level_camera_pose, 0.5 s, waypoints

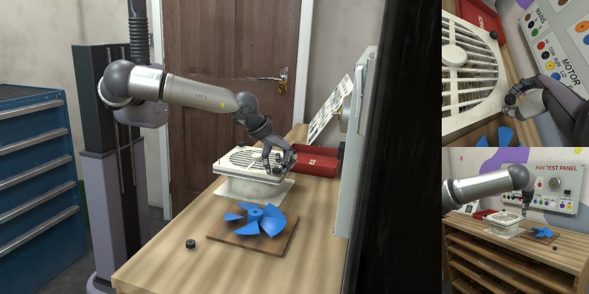R 148 354 841, -1 100 -1, 98 1 19, 25, tips 12 20 105, 20 58 106, 5 59 105, -9 35 51. Base. Camera 463, 0 33 94, 100 0 0
R537589460499600499598501519025t500500500i500500500m500500500r500500500 B500500500

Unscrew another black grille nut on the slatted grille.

R537588461500600500572500430027t500499500i500501500r501499504
